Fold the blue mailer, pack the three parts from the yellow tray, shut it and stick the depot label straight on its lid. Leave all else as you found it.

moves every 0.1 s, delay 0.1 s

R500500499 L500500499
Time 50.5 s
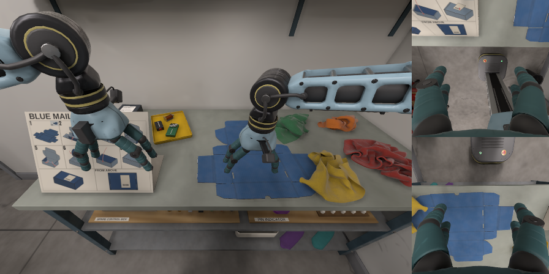C541 R534585323500600500400500500112t519434631i519566631m481566631r481434631e596516281 L455564309500600500600500500112t519566631i519434631m481434631r481566631e392524269

B500496500
B499485500
R502499499 L502499499 B497471500
B496458499
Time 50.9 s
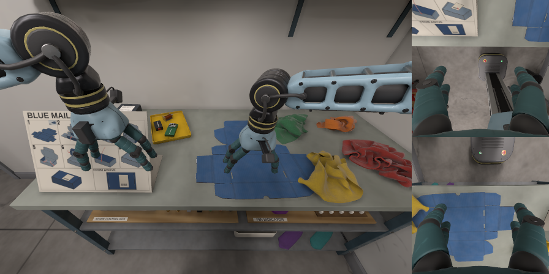C541 R535585323501600500400501500112t519434631i519566631m481566631r481434631e599516281 L456564309501600499600499500112t519566631i519434631m481434631r481566631e395523269

B495448499
B494442499
B494440499
B495442499
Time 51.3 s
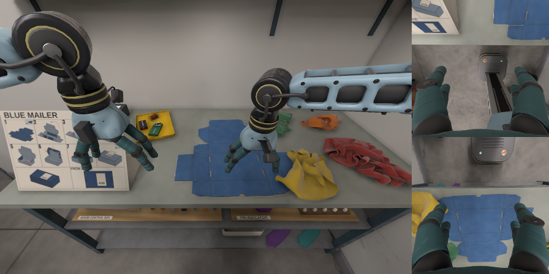C541 R534585323500600500400500500112t519434631i519566631m481566631r481434631e596516281 L455564309500600500600500500112t519566631i519434631m481434631r481566631e391524269

B495449500
B496459500
B497471499
B499485499
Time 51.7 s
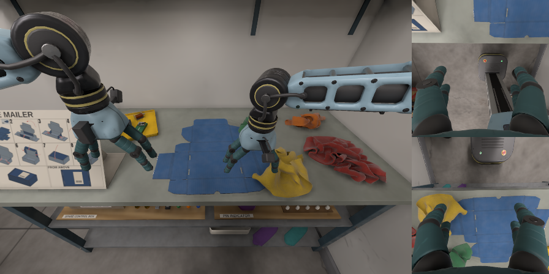C541 R533585324499600500400500500112t519434631i519566631m481566631r481434631e594516281 L455564309500600500600500500112t519566631i519434631m481434631r481566631e390524269

hold
hold
hold
L502499498
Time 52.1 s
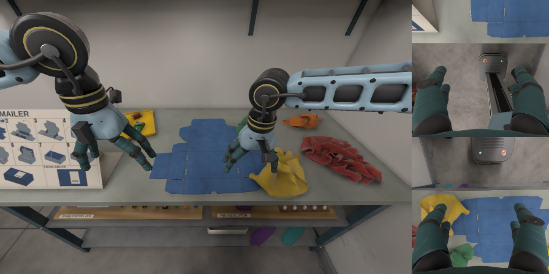C541 R534585323500600500400500500112t519434631i519566631m481566631r481434631e597516281 L455564309501600499600499500112t519566631i519434631m481434631r481566631e393524269

hold
hold
hold
hold
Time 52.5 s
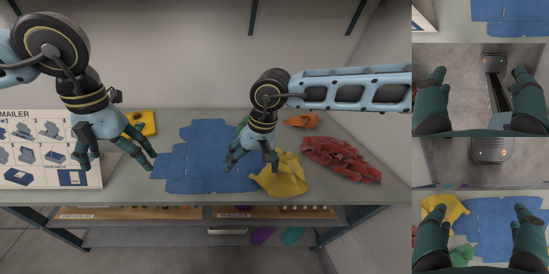C541 R534585323500600500400500500112t519434631i519566631m481566631r481434631e596516281 L455564309500600500600500500112t519566631i519434631m481434631r481566631e392524269

hold
hold
hold
R501501499 L501501499
R500506499e499507501 L500506499e501507501
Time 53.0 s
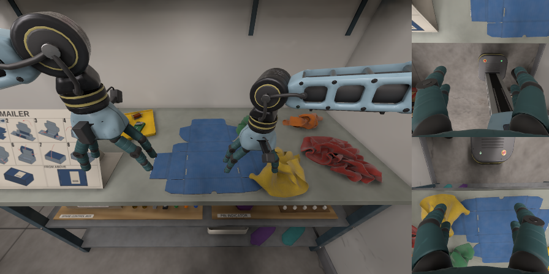C541 R534585323500600500400500500112t519434631i519566631m481566631r481434631e596516281 L455564309500600499600500500112t519566631i519434631m481434631r481566631e392524269

R500514499e499515501 L500514499e501515501
R500521499e499523501 L500521499e501522501
R500523499e500525500 L500523499e501524501
R501518499e500520500 L501518499e501519501
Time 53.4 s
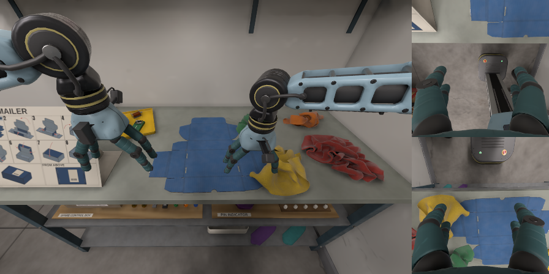C541 R534586324500600500400500500112t519434631i519566631m481566631r481434631e596518281 L455564309500600499600500500112t519566631i519434631m481434631r481566631e392525269

R501510499
hold
L500501498
hold
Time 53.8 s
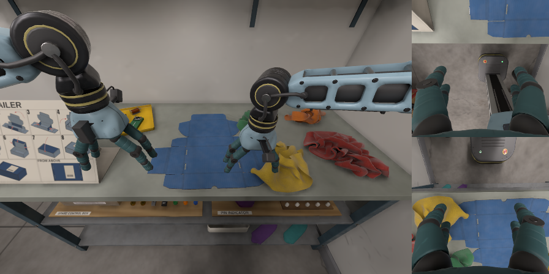C541 R534585324500600500400500500112t519434631i519566631m481566631r481434631e596516281 L455564309500600500600500500112t519566631i519434631m481434631r481566631e392524269

hold
R500500499
R501500500t500503500i500497500m500497500r500503500 L500500500500499500500t500497500i500504500m500504500r500496500
R512496512505500500500t500512500i500488500m500488500r500512500 L499502505500486500500t500488500i500512500m500512500r500488500
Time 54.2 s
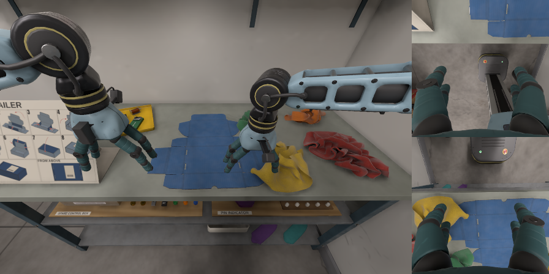C541 R534585324500600500400500500112t519435631i519565631m481565631r481435631e596516281 L455564309500600499600500500112t519565631i519435631m481435631r481565631e392524269

R526492529510500500500 L497504513500469500500t500488500i500512500m500512500r500488500
R538489543515500500500t500511500i500489500m500489500r500511500 L496507520500454500500t500489500i500511500m500511500r500489500
R544488549518500500500t500511499i500490499m500490499r500510499 L496508523500448501500t500489500i500511500m500511500r500489500e507495505
R547488550519500500500t500511500i500489500m500489500r500511500 L495509524500446501500t500489500i500511500m500511500r500489500e508494505
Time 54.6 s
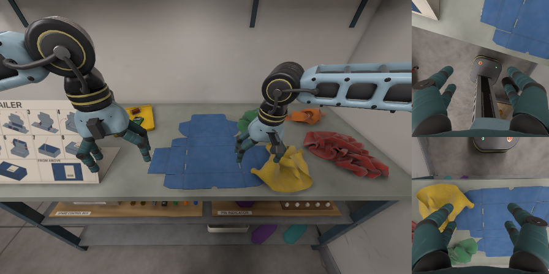C541 R544583336500599513400500500086t519449631i519552631m481552631r481448631e601518278 L454566315500600499591500542086t519551631i519448631m481448631r481552631e393523270

R547487549519500499500t500511500i500489500m500489500r500511500 L495508524501445501500t500489500i500511500m500511500r500489500e508493505
R536490536515500499500t500512500i500488500m500488500r500512500 L495508523501445500500t500489500i500511500m500511500r500489500e508494506
R521494520t500512500i500489500m500489500r500511500 L494508523501445500500t500489500i500511500m500511500r500489500
R508497507t500512500i500489500m500489500r500511500 L494509523501445500500t500489500i500511500m500511500r500489500
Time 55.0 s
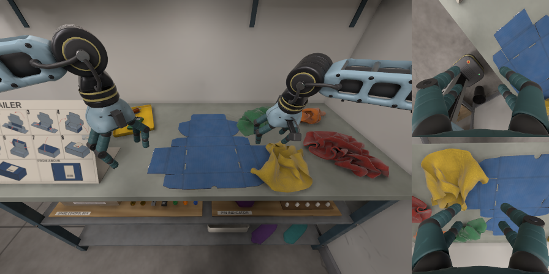C541 R556579349500595530400500500059t519464631i519539631m481539631r481461631e606520275 L452569323500600499548501587060t519537631i519461632m481461632r481539631e395521272

Rt500512500i500488500m500488500r500512500 L493509524501445500500t500488500i500512500m500512500r500488500
Rt500512500i500488500m500488500r500512500 L494509523502446498500t500488500i500512500m500512500r500488500
Rt500505500i500488500m500488500r500512500 L494508523505446495500t500494500i500512500m500513500r500488500e502498500
Rt500505500i500494500m500494500r500506500 L494508522508447493500t500494499i500506499m500506499r500494499e498499496
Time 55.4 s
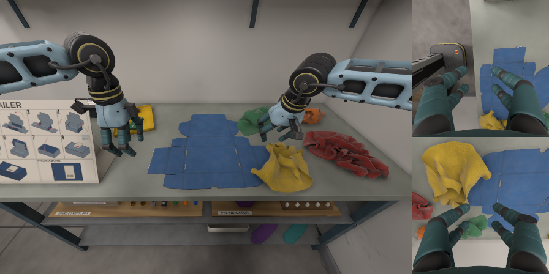C541 R557579350500595531400500500032t519477631i519526632m481526632r481474632e607520275 L450572331502600501488499599033t519523631i519474632m481474632r481526632e397521273

Ri500494500m500494500r500506500 L494508522509446492500t500499499e497499495
Rt500506499i500493498m500493498r500507498 L494508522509447492500t500493499i500508498m500508498r500492498e497500496
Rt500501500i500498500m500498500r500502500 L494508522509446491500t500498500i500502500m500502500r500498500e497502498
L494508522509447491500t500495499i500509498m500509498r500491498e496506501
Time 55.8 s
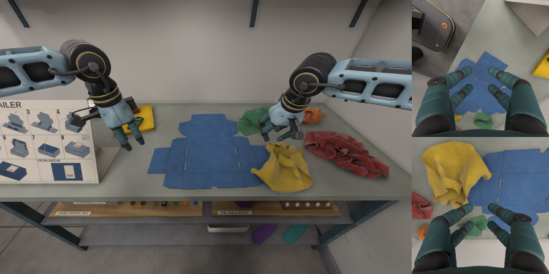C541 R557579350500595531400500500021t519481631i519519631m481519631r481481631e607520275 L448575339506599514432494573022t519519631i519481630m481481630r481519630e396520272

L494508522509448492500t500501501i500499501m500499501r500501501
L496506516507460494500
Lr500503501
L500501502t500501500
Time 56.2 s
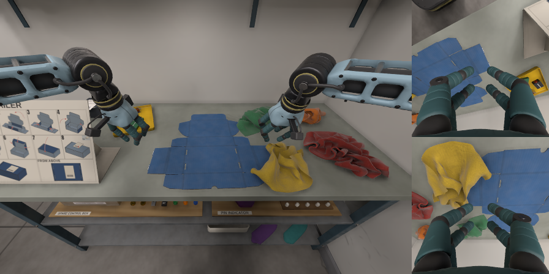C541 R557579350500595531400500500024t519480631i519520631m481520631r481480631e607520275 L447578346504597524405496532023t519519631i519481631m481481631r481519631e396521272

R500499499
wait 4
L500499498
R500499498
hold
hold
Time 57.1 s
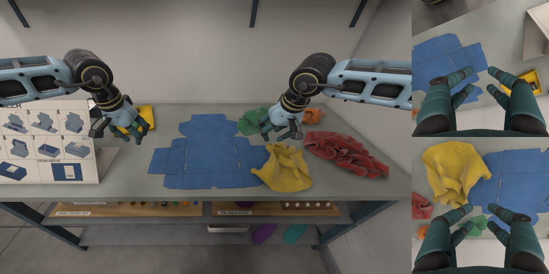C541 R557579350500595531400500500024t519480631i519520631m481520631r481480631e607520275 L447578346504597525405496531024t519520631i519480631m481480631r481520631e396521272

hold
L499502506503483497500e501504504
L497504513505468495500e502505507
L497505512505469495500
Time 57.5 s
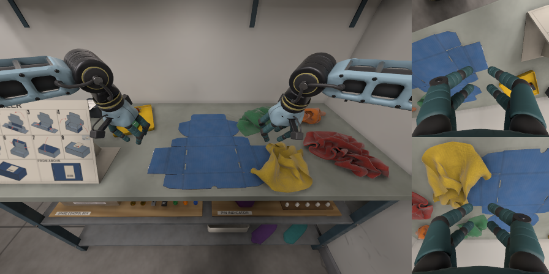C541 R557579350500595531400500500024t519480631i519520631m481520631r481480631e607520275 L446578347502596528401498516024t519520631i519480631m481480631r481520631e396522273

L499503507
L500501502502493499500
hold
hold
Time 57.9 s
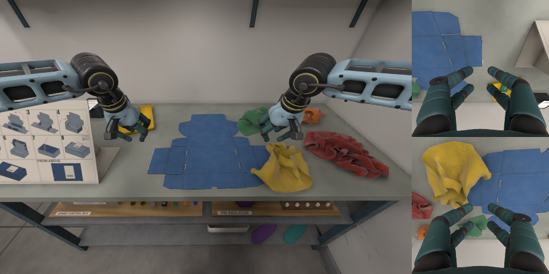C541 R557579350500595531400500500024t519480631i519520631m481520631r481480631e607520275 L446579350500595531400500500024t519520631i519480631m481480631r481520631e396523274

hold
R503510521 L503510519
R505520542 L507521538499499500500
R508530559501499500500 L510531554
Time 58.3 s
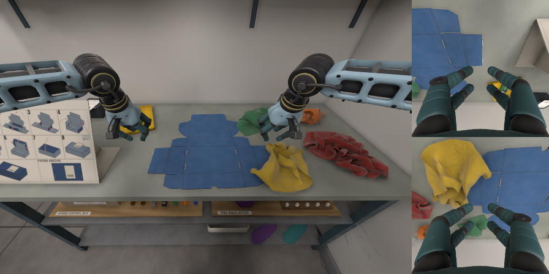C540 R557581356500595531400500500024t519480631i519520631m481520631r481480631e604522279 L447581355500595530400500500024t519520631i519480631m481480631r481520631e399523279

R508535565 L511536560499499500500
R509538563502498500500 L510538558499499500500
R508539560 L510540554
R507544555 L509545549499499500500
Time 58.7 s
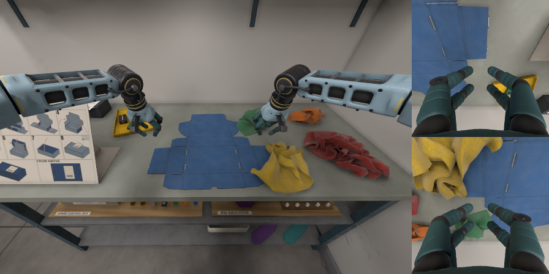C541 R560594376499595531400500498024t519480631i519520631m481520631r481480631e594530290 L450594374499596527400500498024t519520631i519480631m481480631r481520631e413530291

R506548551502499500500 L508549545499499500500
R505547539502498500500 L507547535
R504543527 L504542523500499500500
R502533514 L503532512
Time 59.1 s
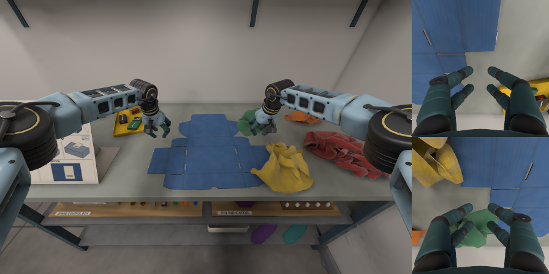C541 R562609390499595531400500496024t519480631i519520631m481520631r481480631e582544299 L452610386499597525400500497024t519520631i519480631m481480631r481520631e427543300

R500524505 L501523504501499500500
R499513501 L501513500
L500506499500499500500
R500502499501500500500
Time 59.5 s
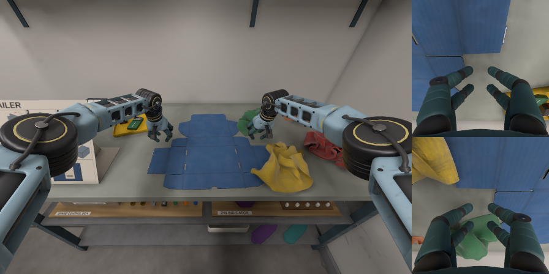C541 R562615393499595532400500496024t519480631i519520631m481520631r481480631e579549301 L452616388499597526400500496024t519520631i519480631m481480631r481520631e430548302

R500500498
hold
hold
hold
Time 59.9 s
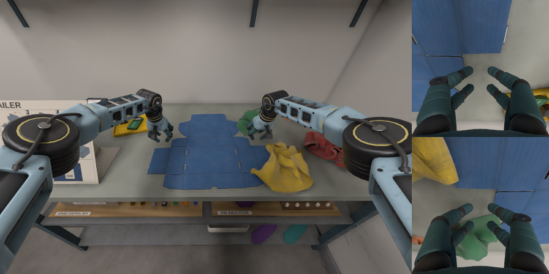C541 R562616393499595533400500496024t519480631i519520631m481520631r481480631e580549301 L452616388499597525400500496024t519520631i519480631m481480631r481520631e430548302

hold
hold
R500499497
hold
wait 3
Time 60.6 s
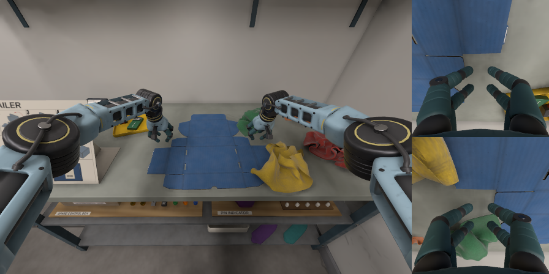C541 R562616392499595533400500496024t519480631i519520631m481520631r481480631e580549301 L452616388499597525400500496024t519520631i519480631m481480631r481520631e430548302

R500507496 L500507497
R500514495 L500515495
R500517494 L500518494
R500514494 L500515494
R497508494 L500508494
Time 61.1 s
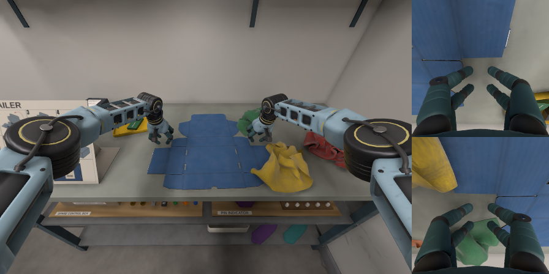C541 R562620392499595532400500496024t519480631i519520631m481520631r481480631e581550300 L452620387499597525400500496024t519520631i519480631m481480631r481520631e429550302

R494504495 L499503494
R490502496 L494502495
R486502497 L489502497
R482502498i500501500 L483502499
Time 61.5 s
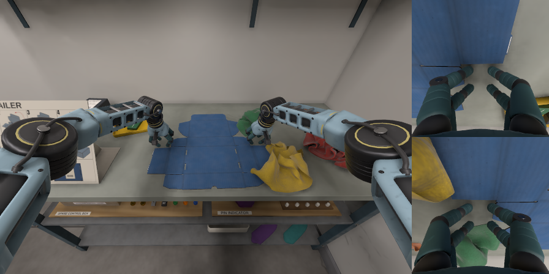C541 R560621391499594533400500496024t518479631i519519631m481520631r481480631e580550301 L452621387499597526400500496024t519520631i519479631m481480631r481520631e427550302

R478502499 L479502499
R478502499 L478502499t500501500i500501500
R480502499t500502500 L481502499
R487502499 L486502499i500502500
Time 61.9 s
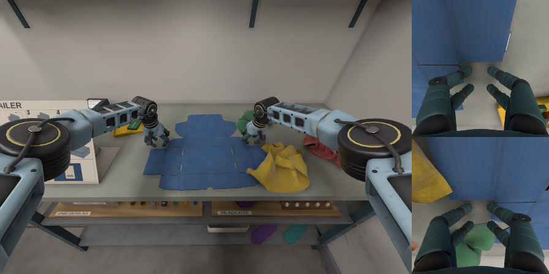C541 R554621391499595533400500496024t518479631i519519631m481520631r481480631e577550302 L446621387499597525400500496025t519520631i519479631m481480631r481520631e424550301

R492502499i500502501
Li500503500
Ri500503501
hold
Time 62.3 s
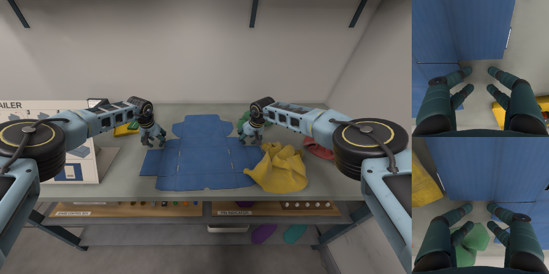C541 R552621391499595532400500496023t518479631i519519631m481520631r481480631e576550302 L444621386499597525400501496025t519520631i519479631m481480631r481520631e423550301

hold
Rt501502500i500504501
R499498499t501502499 L498498499t500501501i500503499
R499492499 L498493499i500504499
R499475499499500500500 L509484495498500500500
R499452498497500500500t500499500i500502500 L528474485494500500500t500499500i500500501
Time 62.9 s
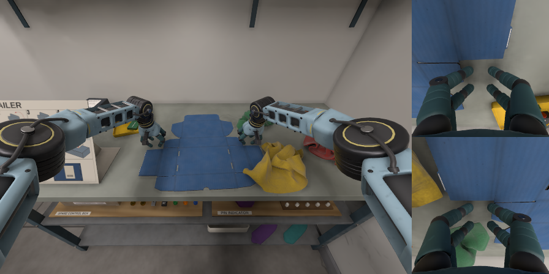C541 R552620390499595532400500496024t519481630i519521631m481520631r481480631e577549301 L443620386499597525400500496023t519521632i519482631m481480631r481520631e423548300

R503439487494501500500i500499500 L547473475490500500500i500498501
R508440470492501500500e517462488 L561479468489500500500e528485504
R514453452491501500500e535460479 L567490466490499500500
R519468437491501500500e547462471 L569500464490499500500i500499500
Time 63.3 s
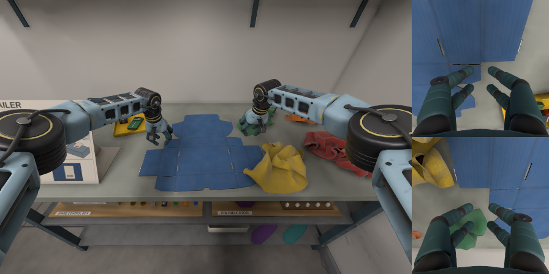C541 R553602386499596527400500497025t519480631i519521632m481520631r481480631e582537298 L459613379499599515400500496023t519520632i519481631m481480631r481520631e430543301

R521482428491501500500 L563506467491499499500
R522491424490500500500 L553511472491499499500
R522498424490500500500e551495463 L538514479492499499500
R523503425490500500500e548504463 L524515486493500499500
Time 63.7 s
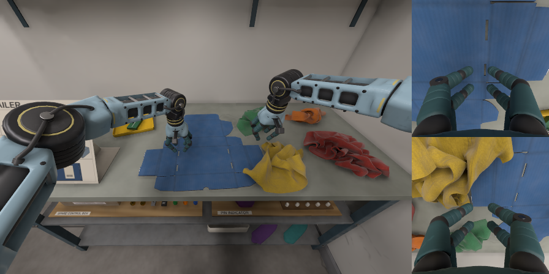C541 R560595363499598518400500497024t519480631i519521632m481520631r481480631e600528286 L478615369499600505400500494024t519520632i519480631m481480631r481520631e439544303

R523514430490501500500e543512466 L513515492495500499500
R523529439490501500500e537522471 L505515496
R519541454490501499500e525525483 L501514498
R513545472492500499500 L499511499
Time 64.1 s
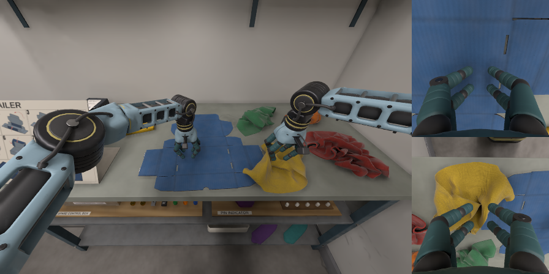C541 R567601341499600508400500498024t519480631i519521632m481520631r481480631e613534275 L483620366500600499400500494024t519520632i519480631m481480631r481520631e443548304

R506541486493500499500 L499507499
R501532494495500500500 L499504499
R499526498
R499524499e499514506
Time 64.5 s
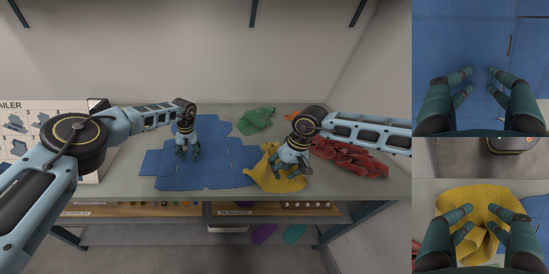C541 R570614336500600501400500498024t519480631i519521632m481520631r481480631e614539277 L483622367500600500400500494024t519520631i519480631m481480631r481520631e443549304

R500522500e500515505
R500518500
R500512500 Lt500500499
R499506500 Lm500499500
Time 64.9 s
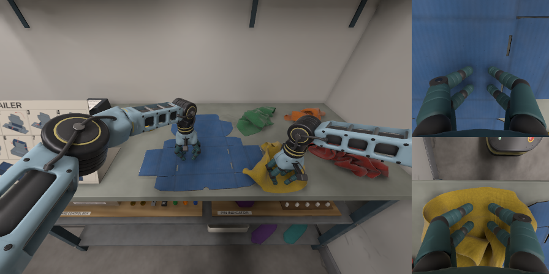C541 R570621336500600500400500498024t519480631i519521632m481520631r481480631e614543278 L483622367500600500400500494024t519520631i519480631m481480631r481520631e443549304

hold
hold
Lt500500501
hold
Li500499500m500498500
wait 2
R499500501 Lr500500501
Lt500501500m500499501
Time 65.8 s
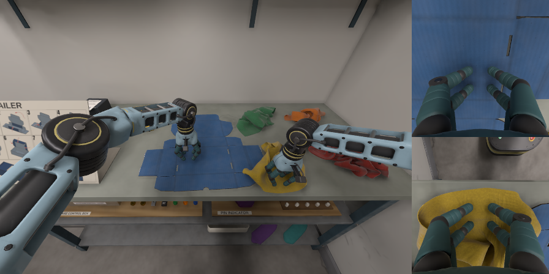C541 R570622336500600500400500498024t519480631i519521632m481520631r481480631e614543278 L483622367500600500400500494024t519519631i519480631m481480631r481520631e443549304

hold
hold
R499501500
R499502500i500499500 L498503499
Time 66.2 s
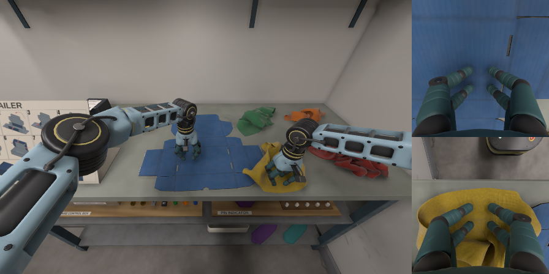C540 R570622337500600500400500498024t519480631i519520631m481520631r481480631e614543279 L484622367500600500400500494024t519520631i519480631m481480631r481520631e443549304

R501502500i500499500 L495503499
R503502500i500500499 L490503499
R507502499 L482504499500501500500
R510502499 L474504498500502500500m500502500
R512502499r500499500 L466504498499502501500r500502500
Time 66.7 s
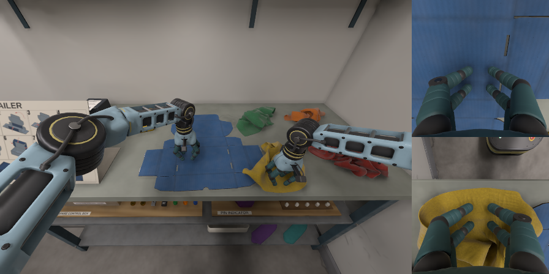C540 R571623337499600501400499498024t519480631i519520631m481520631r481481631e614544278 L481622367501600501400501495024t519520631i519480631m481475632r481519631e439548304

R512502500m500499500 L462504498499502501500m500507499
R511502500i500500501 L462504499499502501500r500503500
R510502500t499499501 L464504499499502501500m500508499
L471503498499502501500t500501501m500508499
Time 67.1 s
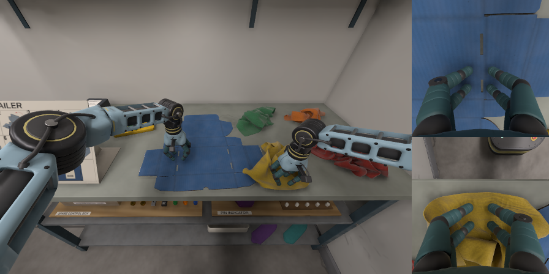C540 R575623337499600501400499498024t519481630i519520631m481520631r481481631e616544276 L470622367501600501400501497023t519519631i519480631m481477631r481519631e431546303

Rr500498500 L478503498m500507499r500502501
R501502499r500499500 L486503499t500502501
Rt500498501 Li500501500m500502500
Lt500503501r500502501
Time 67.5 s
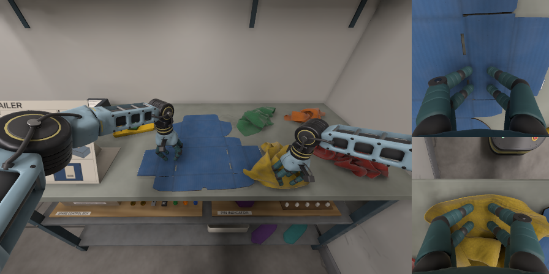C540 R576623337499600500400499499023t518481631i519520631m481520631r481480631e616544276 L464622366501600500400501499023t519518631i519479631m481480631r481519631e427546302

hold
Rt500497501m500500499 Lt500503501m500503499r500503501
hold
Lt500504501
Rt500496501m500501500
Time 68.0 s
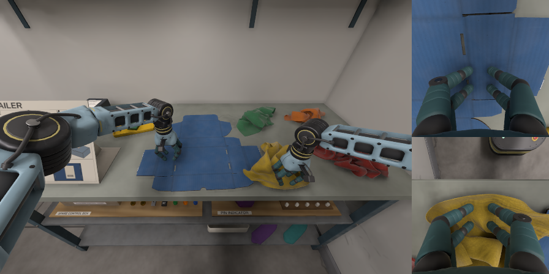C540 R576623337500600500400500499023t518481631i519520631m481520630r481480631e616544276 L464622366500600500400500499023t519519631i519480631m481480631r481519631e427546302

hold
Rt501496501 L497504499r500504501
R500503499 L497506499t500504501
R501504499 L496507499
R503504499t500496501 L494507499
R505504500 L491507499m500504499
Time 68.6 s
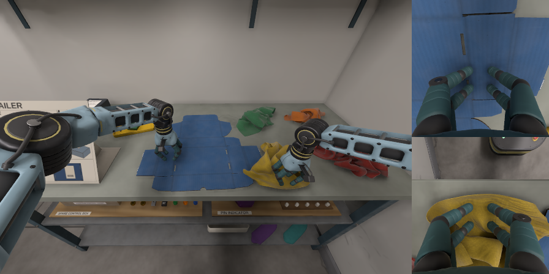C540 R577623337500600500400500498023t519480631i519520631m481520631r481480631e616544276 L463622367500600500400500499023t519519631i519480631m481479631r481519631e427546302

R507504500 L488507499t500505501
R508504500 L486507499
R508504500i500501500 L485507499r500505501
R509504500 L484507499
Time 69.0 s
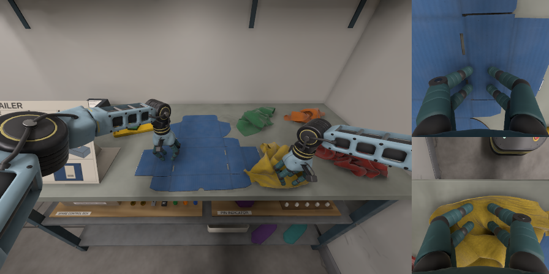C540 R579623338499600500400499498023t519480631i519520631m481521631r481481631e617545275 L461622367501600500400501499024t519520631i519480631m481477631r481519631e425546302

R510504499m500498501r500499501 L484507500m500508499
R509504499 L484507500t500502501i500501500m500506499r500501501
R508504499t500495501m500496500 L485507500t500496499i500507498m500513497r500493498
Rt500495501m500494499 L488507500t500494498i500508497m500517496r500491497
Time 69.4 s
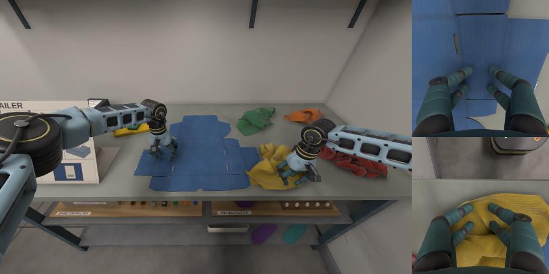C540 R582623338499600501400499498024t518480631i519520631m481524632r481480631e618545274 L458622367502600500400502499021t519519631i519481631m481466632r481519631e423546301

R504504500m500493499 Lt500496499i500507498
Rm500492499
hold
Rm500491498r500498500 Lt500499500i500502500m500524496r500497500
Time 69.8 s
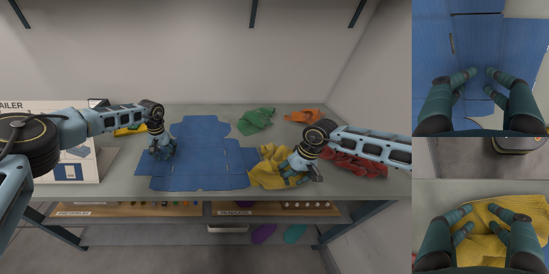C540 R582623338499600501400499498025t518479631i519520631m481524632r481481631e618545274 L457622367502600500400502500011t519515630i519488629m481463632r481512628e422546301

Rm500491498 Lt500498499i500503499m500525495r500496499
Rm500490498 Lt500497499i500504499m500527495r500496499
Rm500490498 Lt500497498i500505498m500529494r500496498
Lt500507502i500490503m500516499r500511503
Rt501493501i500503500m500493498r500496500 Lm500518499
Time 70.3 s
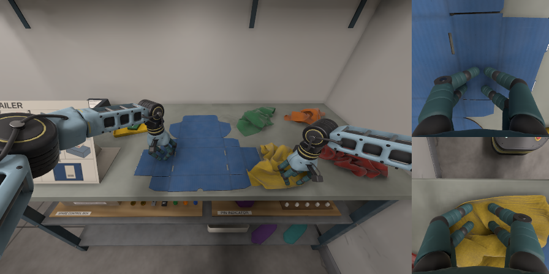C540 R582623338499600501400499498025t518479631i519520631m481522632r481480631e618545273 L457622366503600500400503500004t519512628i519492627m481468631r481508627e422546301

R502502499t501479500i500517500m500507499r500482500 L498505499m500520498
R502499499t501475499i500522499m500512499r500478499 L504504499m500523497
R501495499t500475499i500520499m500514499r500478499 L505504498t500503501m500525496
R500490500t500484498i500507500m500513499r500489499 Lm500525495
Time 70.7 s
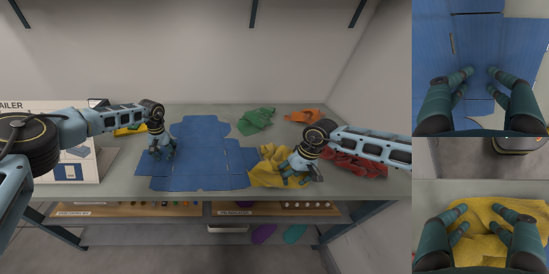C540 R583622337500600500400500498058t519460631i519535631m481529631r481464631e618545273 L458622366502600500400502499023t519520631i519481631m481472632r481520631e423546301

R494478501t500501500i500500501m500507500r500500501 Lm500521495
R488466504t500509501i500497501r500505501 Lm500503499
R479461508t500511501m500500501 Lt500501501m500491502
R469464513 Lm500487503r500501501
